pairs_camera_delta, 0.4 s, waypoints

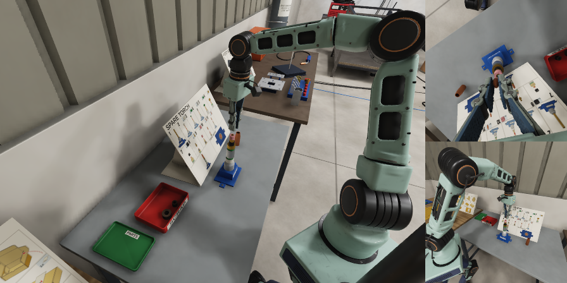R 80 -64 814, -3 78 63, -63 48 -62, 11. Base. Camera 721, 3 -78 -62

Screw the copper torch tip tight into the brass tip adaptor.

position x=-3 y=+11 z=+5 rotation rx=+0.0 ry=-1.2 rz=-0.9 grip=-11 | base forward=+0 left=+0 turn_left=+0.0
